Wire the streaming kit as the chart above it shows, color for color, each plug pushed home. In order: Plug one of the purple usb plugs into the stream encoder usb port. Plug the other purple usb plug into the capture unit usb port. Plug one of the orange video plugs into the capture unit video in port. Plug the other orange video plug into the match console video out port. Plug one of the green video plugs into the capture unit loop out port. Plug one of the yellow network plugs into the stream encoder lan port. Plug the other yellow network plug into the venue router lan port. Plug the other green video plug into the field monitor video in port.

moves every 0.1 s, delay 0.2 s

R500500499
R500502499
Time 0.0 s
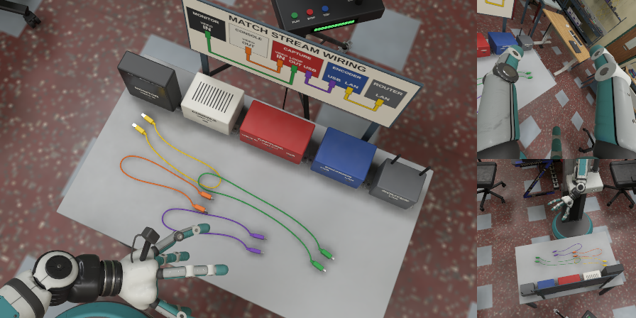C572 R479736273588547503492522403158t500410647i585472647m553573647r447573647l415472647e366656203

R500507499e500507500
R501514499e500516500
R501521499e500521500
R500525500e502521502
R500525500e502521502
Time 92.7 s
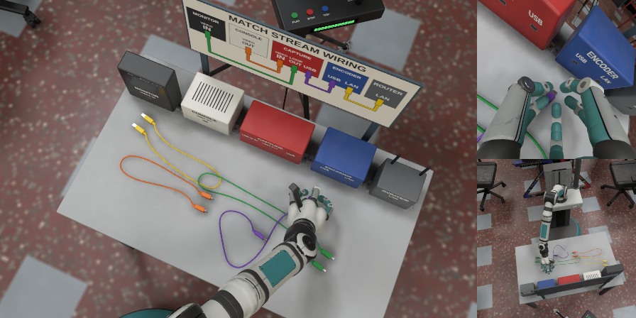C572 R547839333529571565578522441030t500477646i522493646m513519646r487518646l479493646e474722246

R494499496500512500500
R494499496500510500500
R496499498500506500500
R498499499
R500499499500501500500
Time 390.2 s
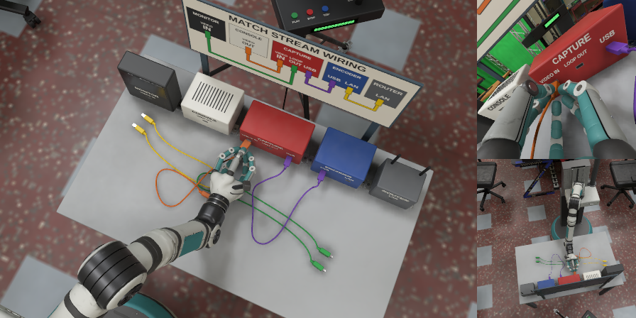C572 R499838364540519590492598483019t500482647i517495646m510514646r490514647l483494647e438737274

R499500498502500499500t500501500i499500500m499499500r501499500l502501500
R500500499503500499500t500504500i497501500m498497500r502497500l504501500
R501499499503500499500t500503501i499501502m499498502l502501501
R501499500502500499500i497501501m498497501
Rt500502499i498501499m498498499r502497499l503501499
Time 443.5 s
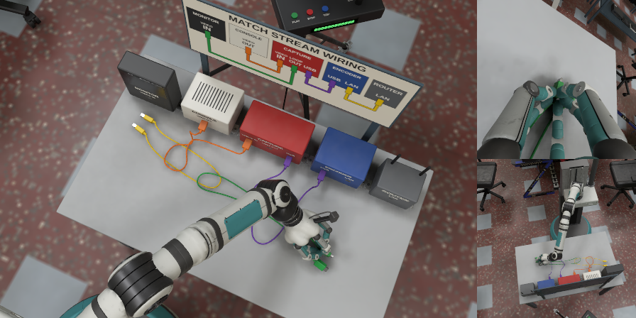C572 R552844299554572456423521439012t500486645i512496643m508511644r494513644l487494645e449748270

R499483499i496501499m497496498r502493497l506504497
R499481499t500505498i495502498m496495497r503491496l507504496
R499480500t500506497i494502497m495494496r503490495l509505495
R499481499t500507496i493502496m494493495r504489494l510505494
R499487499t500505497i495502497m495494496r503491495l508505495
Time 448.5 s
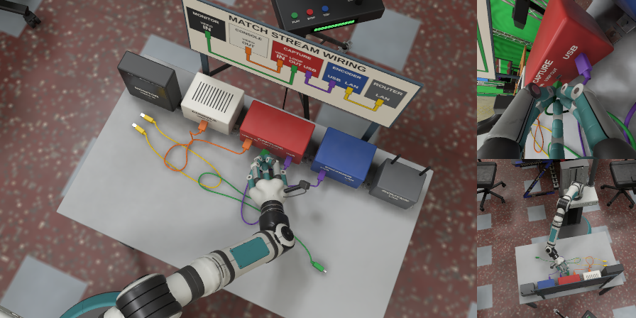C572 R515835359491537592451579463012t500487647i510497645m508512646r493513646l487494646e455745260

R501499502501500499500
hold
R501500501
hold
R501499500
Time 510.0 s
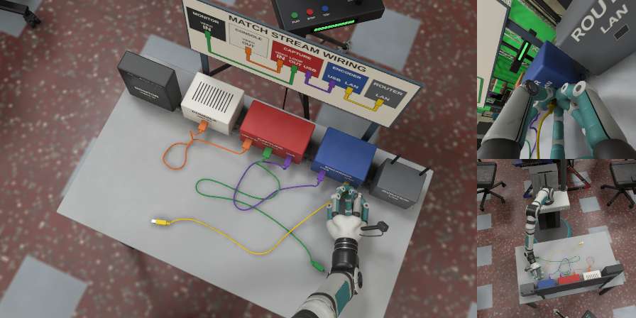C572 R572838338514524596464592483007t500489641i509496639m504507640r495514643l488491643e515741238

Rt500492504i510498506m505508505r494501502l496504502
Ri509498504
Rt500496502i505499502m503505503r497498500l498504500
Rt500505497i493502496m496494496r504490495l508506495
Rt500512493i483505490m490486490r510483489l517509489
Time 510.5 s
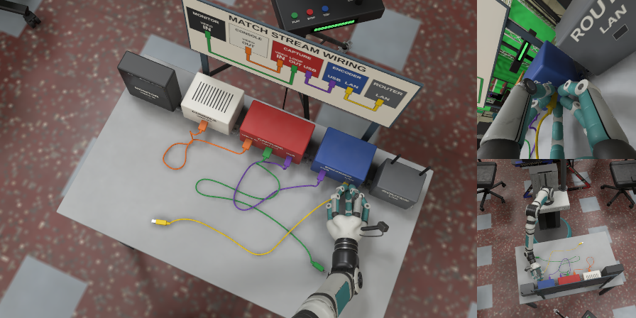C572 R572838337514524596464592483021t500481645i518494644m509514645r490517645l484492645e515741238

Rt500512493i483505490m490486489r509482488l517509488
Ri489504493m494491492
Rt500501500i499501500m498498499r501491496l507508495
Rt500494503i508498504m503506503r496499500l498505500
Rt500492504i510498505m504508505r494500502l495504502
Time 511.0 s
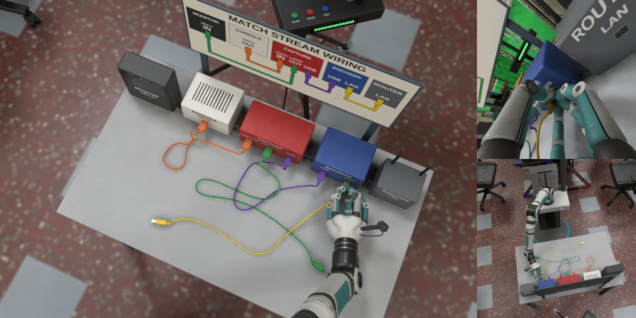C572 R572838338514524596464592483008t500488642i509496640m505507640r495514643l488491643e515741238

Rm504507504
Rt500501500i499501500m500499500r500494498l503505498
Rt500509495i488504493m494490493r507486492l513507492
Rt500513492i482506488m490485488r510482487l518509487
Rt500510494i486504491m492489491r508483489l516509489
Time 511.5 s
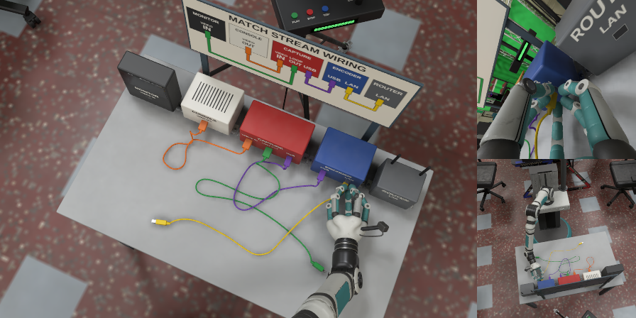C572 R572838337514524596464592483014t500484644i514496643m506510642r493516644l486492644e515741238

Rt500504498i494503496m496494496r504487492l512509492
Rt500497501i503500501m501501501r499494498l503507497
Rt500492504i510498505m505508505r494501502l495504502
hold
Rl497504501
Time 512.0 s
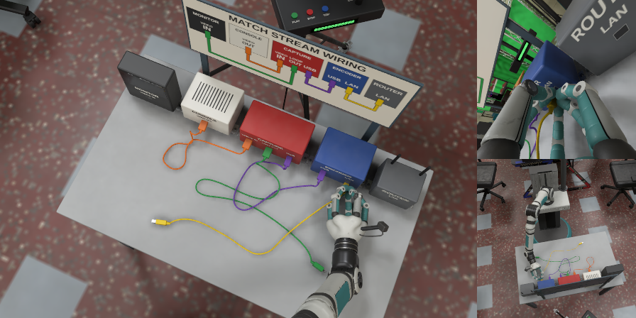C572 R572838337514524596464592483012t500485643i512495641m506509641r493516644l487491643e515741238

Rt500505498i494502497m496495497r503490495l508506495
Rt500512493i484505490m491487490r509483489l517508489
Rt500513493i483505489m490486489r510482488l518509488
Rt500508496i489504493m493491493r507484490
Rt500502499i497502498m497497498r503489495l509509494
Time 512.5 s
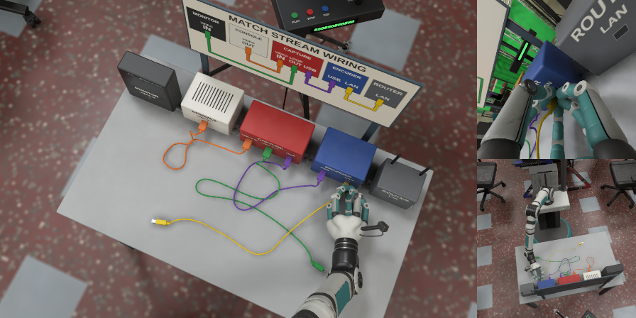C572 R572838338514524596464592483008t500488641i509496640m504507640r495514643l488491643e515741238

Rt500495502i505499503m502504503r497497500l501506499
Rt500492504i510498505m505508505r494501502l496504502
hold
Rt500498501i503499501m501503501r498496499l500504499
Rt500507496i491503495m495492495r505488493l510507493
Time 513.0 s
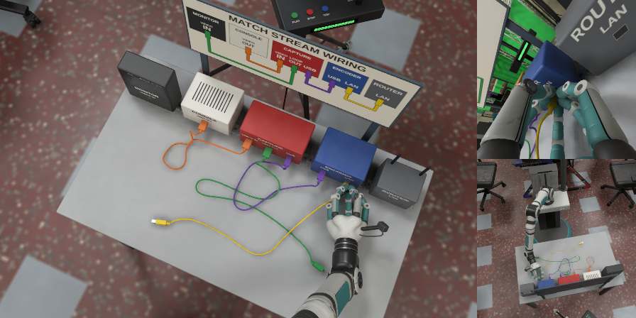C572 R572838337514524596464592483019t500482645i517495644m508513644r491517645l484492645e515741238

Rt500513492i482506489m490485489r510482488l518509488
Rt500511494i485505491
Rt500506497i491503495m495493495r505485492l514510491
Rt500498501i501500501m499500500r500493497l505507497
Rt500492504i510498505m504507505r494500502l496504502
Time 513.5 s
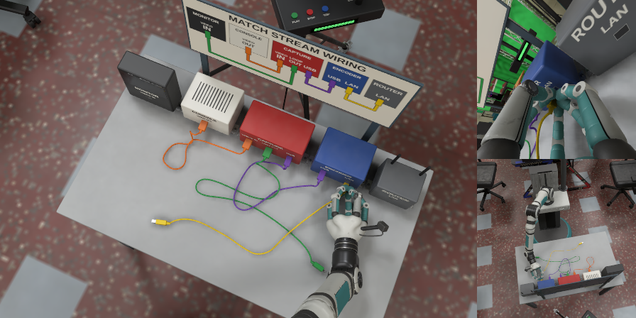C572 R572838338514524596464592483007t500488641i509497640m504507640r495514642l488491643e515741238

Rm504508505r494500502
hold
Rt500504498i495502497m497496497r502491496l507506496
Rt500511494i485505491m492487491r509484490l516508490
Rt500513493i483505490m491485489r510482488l518509488
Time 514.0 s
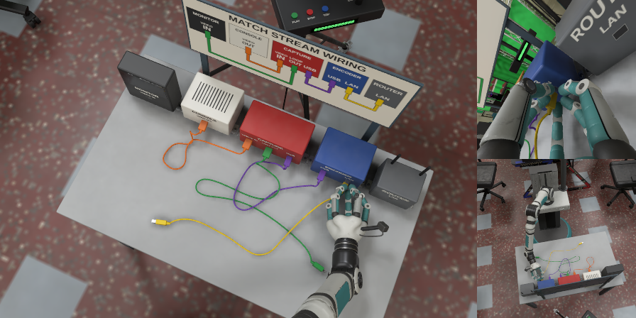C572 R572838337514524596464592483019t500482645i517495644m507513644r491517645l484492645e515741238

Rt500508495m493491492
Rt500501500i499501500m499499499r501491496l507508495
Rt500493503i508498504m504506503r496499500l498505500
Rt500492504i510498505m505508505r494501502l496504501
Rm504507504
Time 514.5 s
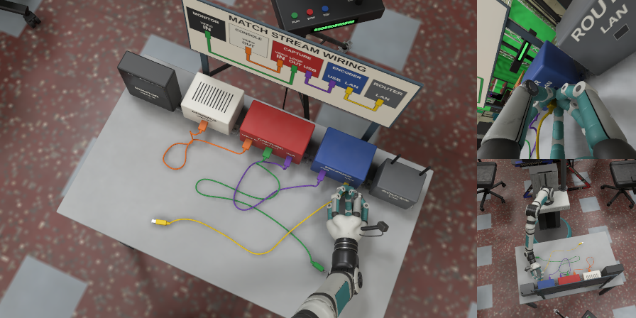C572 R572838337514524596464592483010t500486642i511496641m505508641r494515644l487491644e515741238

Rt500503499i497501498m498497498r502492496l506506496
Rt500511494i485505491m492488491r508484490l515508490
Rt500513493i482505489m490486489r510482488l518509488
Rt500508495i488504493m493491493
Rt500501500i499501500m499499500r501491496l507508496
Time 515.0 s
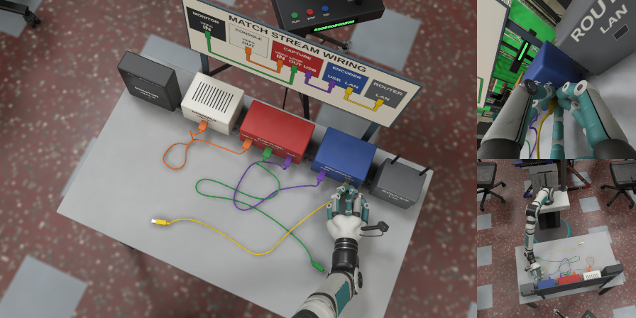C572 R572838338514524596464592483008t500488642i509496640m504507640r495514643l488491643e515741238

Rt500494503i508498504m504506504r496499501l498505501
Rt500492504i510498505m505508505r494501502l496504502
Rm504507504
Rt500503498i496502498m498497498r502491496l506506496
Rt500511494i485505491m491488491r508484490l515508490
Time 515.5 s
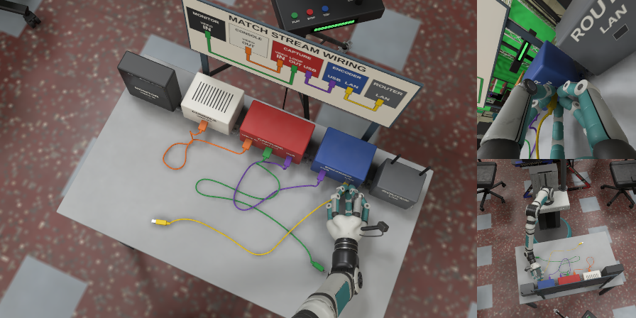C572 R572838337514524596464592483020t500481645i517495644m508513644r491518645l484492645e515741238

Rt500513493i482505489m490486489r510482488l518509488
Rt500508495i488503492m493490492
Rt500500499i499501499m499498499r501491496l507508495
Rt500494503i508498504m504506504r496499501l498505500
Rt500492504i510498505m505508505r494501502l496504501
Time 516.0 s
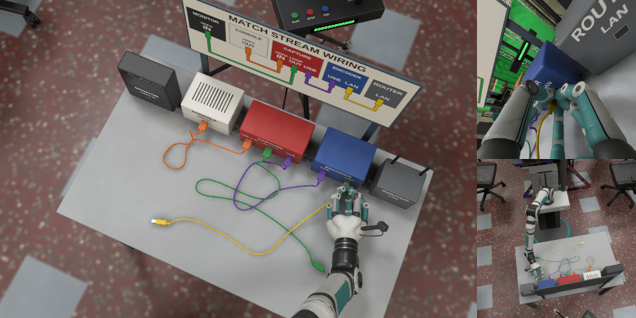C572 R572838338514524596464592483008t500488641i509496640m504507640r495514643l488491643e515741238

Rt500494503m504507504
Rt500501499i498501499m499499499r500493497l504505497
Rt500510494i487504492m492489492r507485491l514507491
Rt500513493i482506489m490485489r510482488l518509488
Ri487504492m493489492
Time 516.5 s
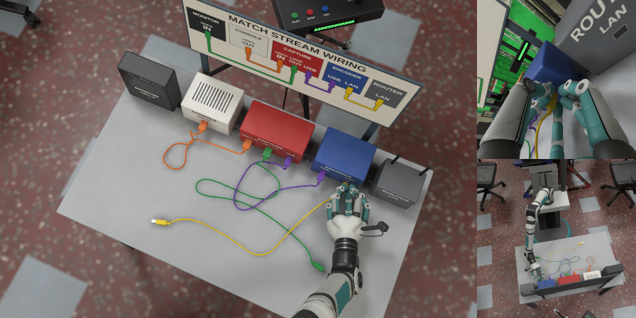C572 R572838338514524596464592483014t500485643i513496642m506510642r493516644l486491643e515741238

Rt500501500i498501499m498498499r502490495l508508495
Rt500494503i507499503m503505503r496498500l499505500
Rt500492504i510498505m505508505r494501502l496504502
hold
Rt500499500i501500501m501501501r499496499l501505499
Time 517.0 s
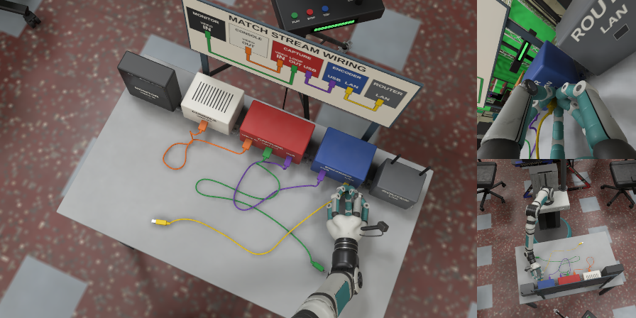C572 R572838338514524596464592483015t500483644i514495642m506510642r492516644l486491644e515741238

Rt500508496i490503494m494491494r506487493l511507493
Rt500513493i482506489m490485489r510482488l518509488
hold
Rt500506497i492503495m495493495r505485491l513510491
Rt500499501i501500501m499500500r500493497l505507496
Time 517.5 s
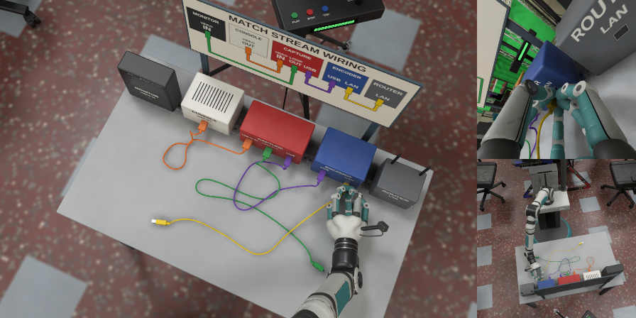C572 R572838338514524596464592483007t500488641i509497640m504507640r495514643l488491643e515741238

Rt500492504i510498505m505507505r494500502l496504501
Ri510498505m505508505r494500502
hold
Rt500503498i496501498m498497498r502492496l506506497
Rt500511494i486505491m492488491r508485490l515508491
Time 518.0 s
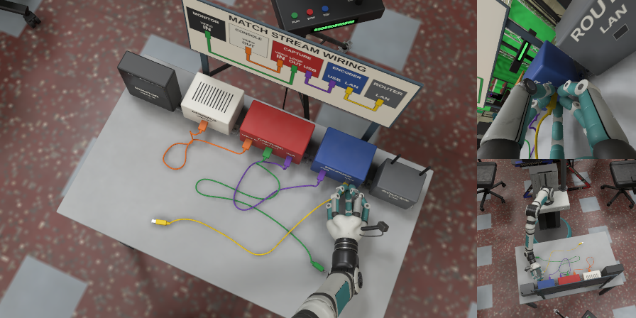C572 R572838337514524596464592483021t500481645i518494645m509514645r490517645l484492645e515742238

Rt500513493i482506489m490485489r510482488l518509488
Rt500509495i488504492m493490492
Rt500503499i496502498m497496497r503488494l510509493
Rt500496502i504499502m501503502r498496499l502506498
Rt500492504i510498505m505508505r494501502l496504502
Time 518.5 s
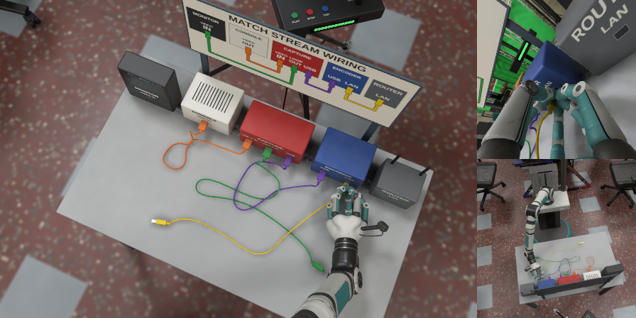C572 R572838338514524596464592483007t500488641i509496640m504507640r495514643l488491643e515741238

hold
Rt500497501i505499502m502504502r497497500l499504500
Rt500506496i492503495m495493495r504489494l509506494
Rt500513493i483505489m490486489r510482488l518509488
Ri484505490m491487490l517509488
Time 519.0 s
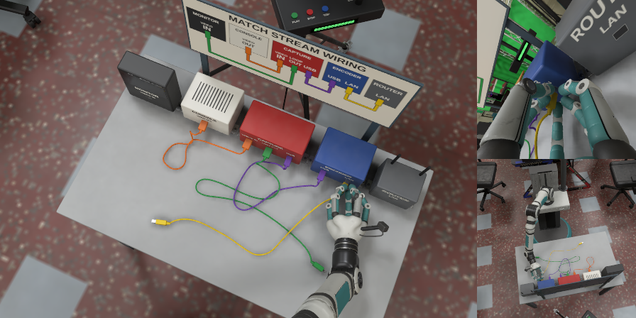C572 R572838337514524596464592483017t500483644i516495643m507512643r491516645l485492644e515741238

Ri490503494m494492494l514510490
Rt500499500i499501500m499499499r501491496l507508495
Rt500493503i508498504m503506504r496499501l498505500
Rt500492504i510498505m505508505r494501502l496504502
Rl496504501
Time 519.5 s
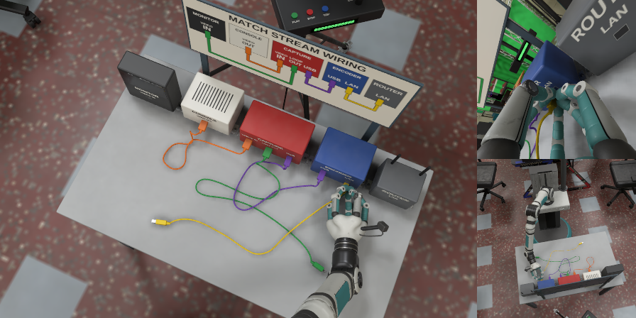C572 R572838338514524596464592483010t500486642i511496641m505508640r494515643l487491643e515741238

Rt500501500i500501500m500500501r500495498l502505498
Rt500509495i488504493m493491493r506487492l512507492
Rt500513492i482506489m490485489r510482488l518509488
Rt500510494i486504491
Rt500502499i496502498m498496498r503489494l510508494
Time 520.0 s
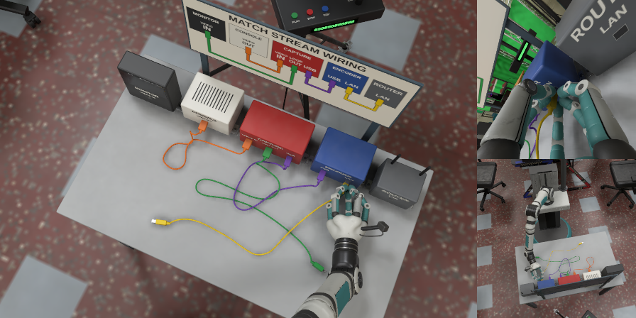C572 R572838338514524596464592483009t500488641i510497640m504507640r494515643l488491643e515741238

Rt500495503i505499504m502504503r497497500l501506500
Rt500492504i510498505m505508505r494501502l496504502
hold
Rt500498501i503499501m502503501r498496499l500504499
Rt500507497i491503496m495492495r505488494l510507494
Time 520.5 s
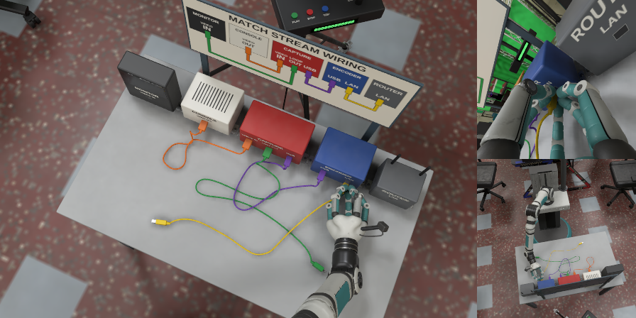C572 R572838337514524596464592483019t500481645i517495644m508513644r491517645l485492645e515741238

Rt500513493i482505489m490485489r510482488l518509488
hold
Ri491504494m494492494
Rt500499500i500501500m499500500r500492497l506508496
Rt500493503i509498504m504507504r495500501l497505500
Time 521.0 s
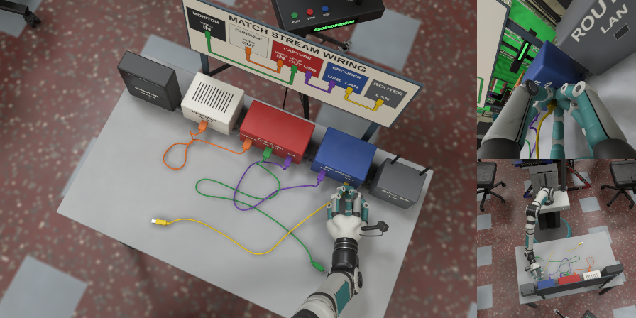C572 R572838338514524596464592483007t500488641i509496640m504507640r495514643l488491643e515741238

Rt500493504i510498505m505508505r494501502l495504502
Rl496504501
Rt500502499i498501499m499498499r501493497l505505497
Rt500510494i487504492m492489492r508485491l514508491
Rt500513493i482506489m490485489r510482488l518509488
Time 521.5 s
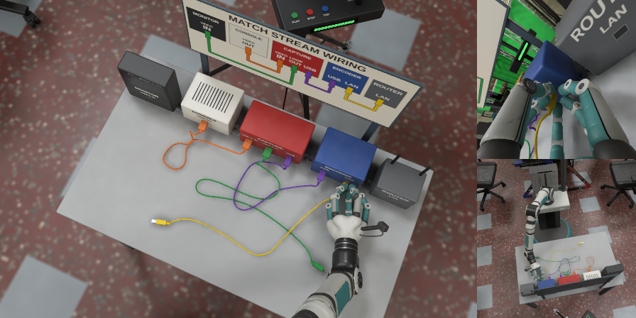C572 R572838337514524596464592483020t500482645i518494644m509513644r490517645l484492645e515741238

Rt500509495i487504492m492489492
Rt500503498i494503497m496495496r504487493l511509492
Rt500496502i503500502m501502502r498495499l503506498
Rt500492504i510498505m505508505r494501502l496504502
hold
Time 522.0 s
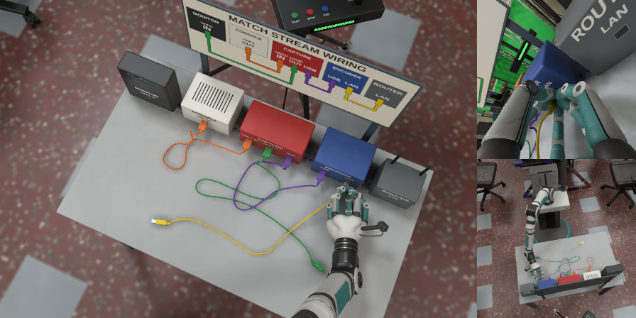C572 R572838338514524596464592483009t500487642i510496641m504507640r495515643l488491643e515741238

Rt500497502i505499502m502504502r497497500l499504500
Rt500506497i492502495m495494495r504489494l509506494
Rt500513493i483505489m490486489r510482488l518509488
Rt500509495i487504493m493490493r507485491l514508491
R500499499500501500500m496494496r505486492l512509492
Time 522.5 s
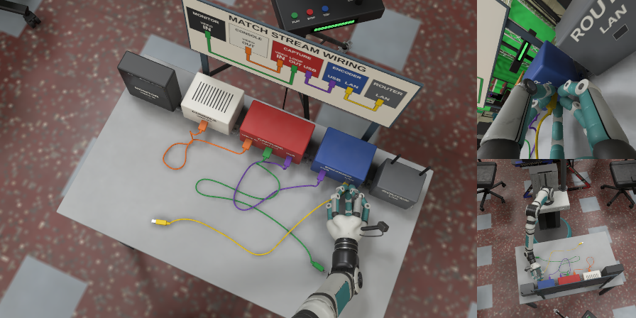C572 R572838338514524596464592483009t500487642i511496640m504508640r494515643l488491643e515741238

R501499499500502499500t500499500i501500501m500501500r500493497l505507496
R502500499500503499500t500492503i510498505m505508505r494501502l496504501
R502500499500503500500
R502499500499502499500m504506504r496499501
R502499501499502499500t500504498i495502497m497496497r503491496l507506496
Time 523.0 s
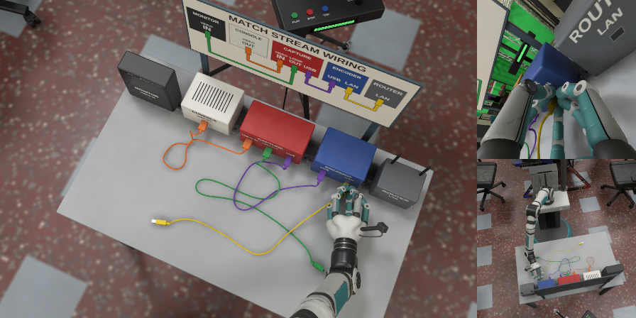C572 R573838337518524595464592484020t500481644i517495644m508513644r490517645l484492644e515741238

Rt500512494i485505491m491487491r509484490l516508490
Rt500513493i482505489m490486489r510482488l518509488
R501500500t500508496i488504493m493490493
Rt500500501i499501500m499499500r501491496l507508496
Rt500494504i508499505m504507505r496498501l498505501
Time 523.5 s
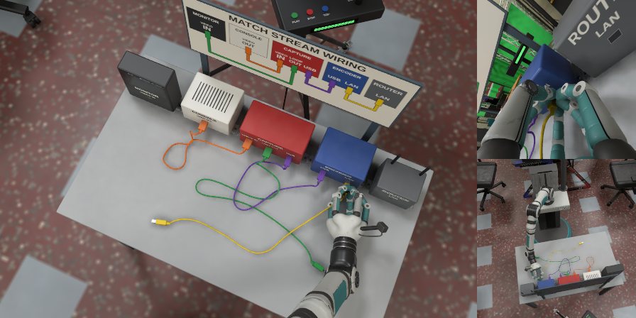C572 R573838338519524595465592484007t500488641i509496640m504506639r495515643l488491643e514741239

Rt500492504i510498505m505509506r494500502l496504502
Rm505508504r495499501
Rt500500499i500500499m500501500r500495498l502505498
Rt500509495i488504493m494491493r506487492l512508492
Rt500513493i482506489m490485489r510482488l518510488
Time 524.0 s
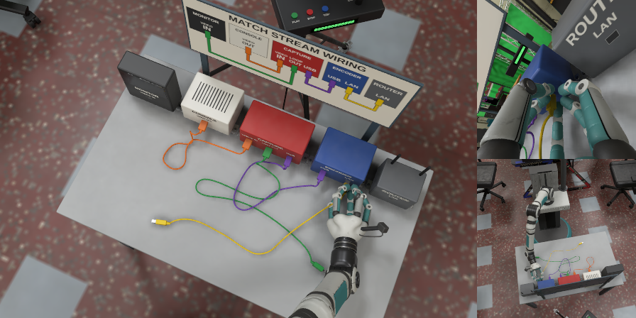C572 R574838338520524595465592484020t500481645i518494644m508514644r491517645l484491645e514741239

Rm492488491l516510489
Rt500505497i493503495m496494495r505486491l513510491
Rt500498501i502501501m501502501r500493497l504507497
Rt500492504i511498506m505509506r494500502l496504502
Ri510498505
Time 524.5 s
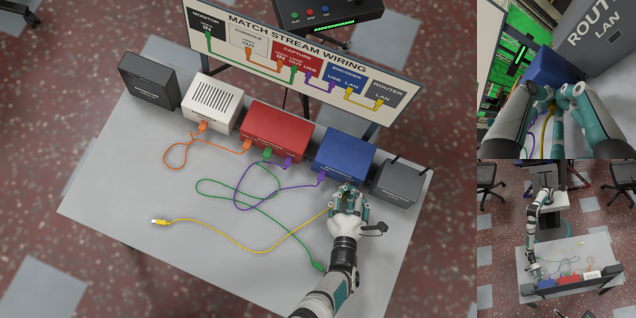C572 R573838338519524595465592484008t500487642i509496640m504507639r495515643l488491643e514741239

Rm504506504r496499501l497504501
Rt500504498i495502497m497496497r503492496l506507496
Rt500511494i485505491m491487491r509484490l515509490
Rt500513493i482506489m490485489r510482488l518510488
Rt500508495i488504492m493490492r507484489
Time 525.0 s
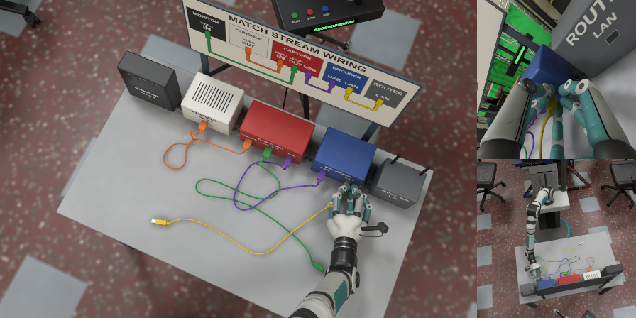C572 R574838338519524595465592484009t500487642i510496640m504507640r494515643l487491644e514741239

Rt500502499i497502498m498498498r503489494l510509493
Rt500496502i505500503m503505503r497497500l501506499
Rt500492503i510498505m505509505r494501502l496504501
Rt500493503m505508505
Rt500497501i503499501m502503502r497497499l500505499
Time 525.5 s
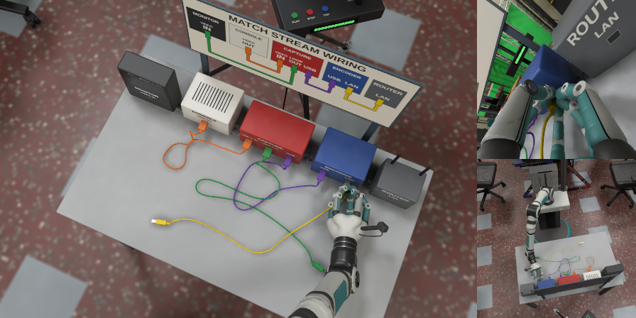C572 R574838338520524595465592484016t500483644i515495643m506511643r492516645l486491644e514741239

Rt500507497i491503495m495493495r505489494l510508494
Rt500513493i482506489m490485489r510482488l518510488
Ri485505490m492487490
Ri491503494m495492494r506484490
Rt500499500i501501500m500501500r501492496l506508495
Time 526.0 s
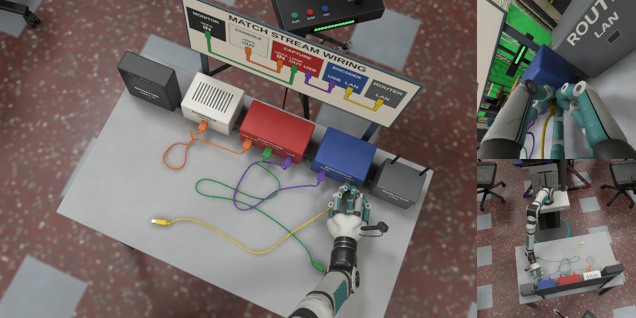C572 R573838338519524595465592484007t500488641i509496639m503506639r495515643l488490643e514741239

Rt500493503i509499505m505508505r494500501l497505500
Rt500493504i511498505m505509506r493501502l496504501
Ri508499504
Rt500502500i498501499m499498499r501493498l504506498
Rt500510495i487504493m493489492r507486492l514509492
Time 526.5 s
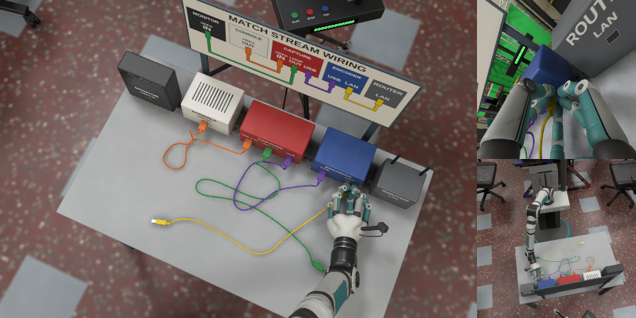C572 R574838338520524595465592484020t500481645i518495644m508514644r490517645l484491644e514741239

Rt500513492i482505489m490485488r510482488l518510488
Rt500509494i487504492m493489492
Rt500502499i497502498m499498499r503489494l509509494
Rt500495503i506499503m504506504r497497500l500506499
Rt500492504i510498505m506509506r494501502l496504501
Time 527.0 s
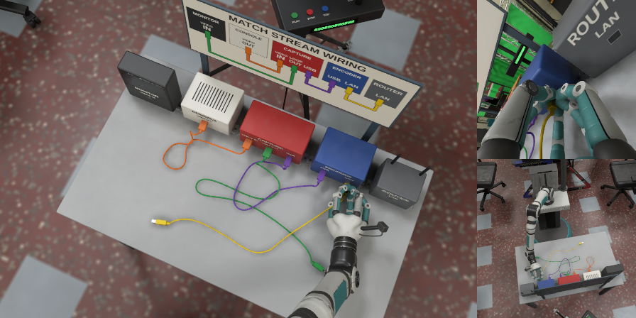C572 R574838338520524595465592484006t500488641i509496640m503506639r495514643l488490643e514741239

hold
Rt500499500i501500501m500501501r499496499l502506499
Rt500508496i489504494m494491494r506487493l512508493
Rt500513493i482506489m490485489r510482488l518510488
Ri486505491m492488491
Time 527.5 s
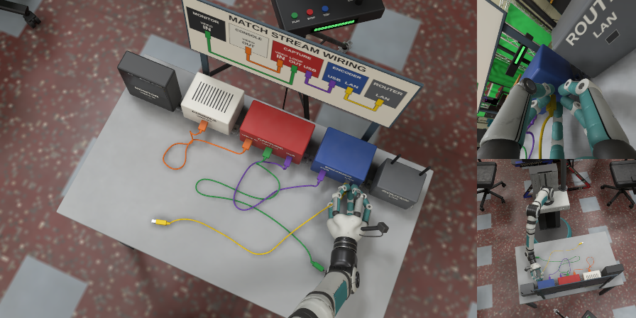C572 R574838338520524595465592484011t500486643i512496641m505508641r494515644l487491644e514741239

Rt500504497i495503496m496495496r504487492l511510492
Rt500497501i504500502m502503502r499495498l502507498
Rt500492503i511498505m505509505r494500501l496504501
Rt500493503r495500501
Ri507499503l497504501
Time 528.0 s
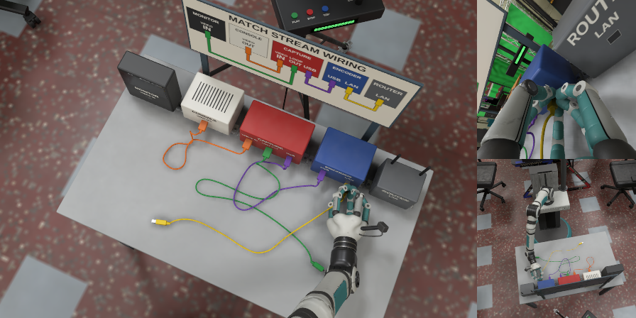C572 R574838338520524595465592484012t500485643i513495642m505508641r493516644l487491644e514741239

Rt500505498i494502497m497495497r504491496l507507496
Rt500512494i483505491m491487491r509484490l516509490
Rt500513493i482506489m491486489r510482488l518510488
Rt500508496i488504493m493491493r507484490
Rt500501500i497502499m498498499r502489495l509509494
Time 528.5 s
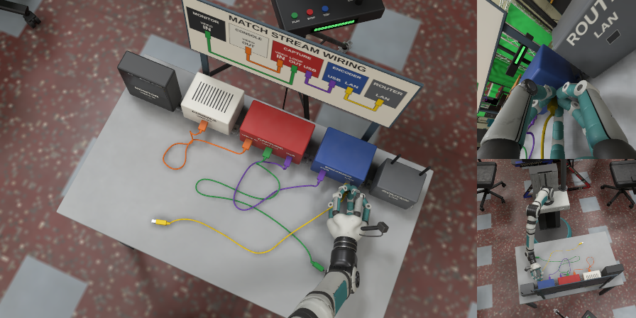C572 R573838338519524595465592484007t500488641i509496640m503506639r495515643l488491643e514741239

Rt500495503i506499503m503505504r496497500l500506499
Rt500492504i510498505m505509506r494501502l496504502
hold
Rt500499501i502500501m501502501r498496499l501506499
Rt500508496i490503494m495492494r505488493l510508493
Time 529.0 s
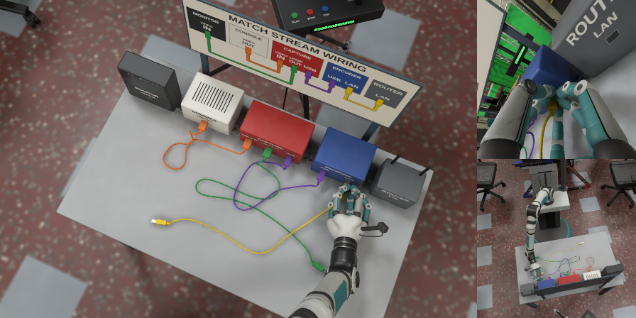C572 R574838338520524595465592484019t500481645i517495644m507513644r491517645l485491645e514741239

Rt500513492i482506489m490485488r510482488l517510488
Rm492488490
Rt500506496i492503495m495493495r506485491l514510490
Rt500499501i501501501m501501501r500493497l505508496
Rt500492504i510498505m505508505r494500502l496505501
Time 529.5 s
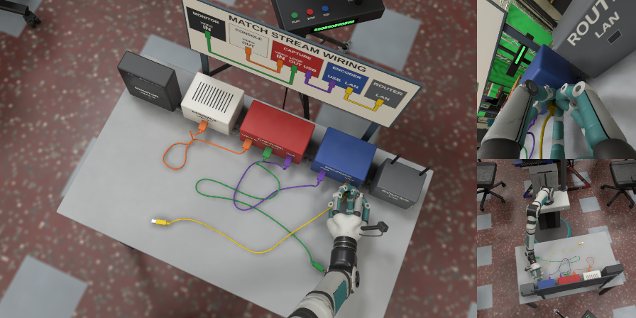C572 R574838338520524595465592484006t500488641i509496640m503506639r495514643l488490643e514741239

Ri510498505r493501502
Rm504506504
Rt500503499i497501498m498497499r501492497l505506497
Rt500511494i486505491m493489492r508485490l514509491
Rt500513493i482506489m491486489r510482488l518510488
